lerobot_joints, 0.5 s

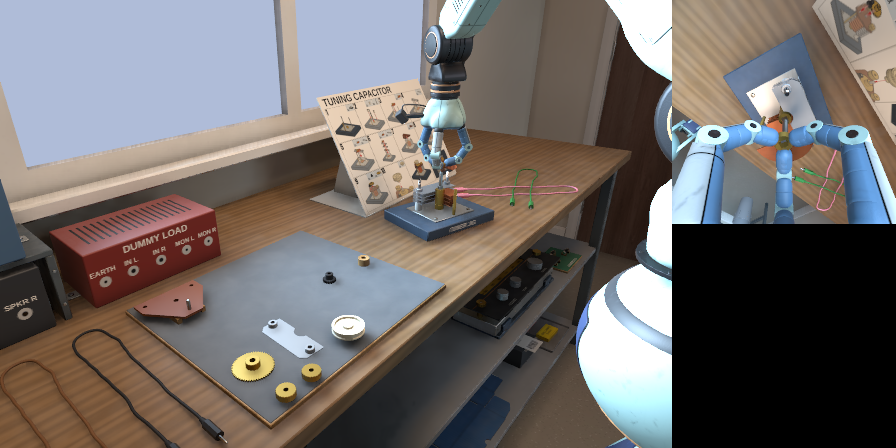R joints 24 33 96 4 45 43, 466 -219 929, -1 0 -100, 34 -94 0, 15, tips 0 -15 131, 13 7 131, -14 8 131. Torso joints 286. Base. Camera -57 641 1234, 64 -65 -40, -72 -69 -3
{"j1.pos": 24.5, "j2.pos": 32.6, "j3.pos": 96.0, "j4.pos": 3.8, "j5.pos": 45.1, "j6.pos": 43.1, "grip.pos": 10, "thumb_x.pos": 0.0, "thumb_y.pos": -15.5, "thumb_z.pos": 131.4, "index_x.pos": 12.6, "index_y.pos": 7.4, "index_z.pos": 131.2, "middle_x.pos": -13.6, "middle_y.pos": 8.0, "middle_z.pos": 131.0, "t1.pos": 286.2, "forward.pos": 0.0, "left.pos": 0.0, "turn_left.pos": 0.0}

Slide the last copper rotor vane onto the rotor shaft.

{"j1.pos": 24.9, "j2.pos": 33.3, "j3.pos": 95.9, "j4.pos": 4.1, "j5.pos": 44.6, "j6.pos": 42.8, "grip.pos": 0, "thumb_x.pos": 0.0, "thumb_y.pos": -7.5, "thumb_z.pos": 127.4, "index_x.pos": 0.8, "index_y.pos": 0.3, "index_z.pos": 122.5, "middle_x.pos": -1.6, "middle_y.pos": 0.0, "middle_z.pos": 123.0, "t1.pos": 286.2, "forward.pos": -0.1, "left.pos": 0.0, "turn_left.pos": 0.0}
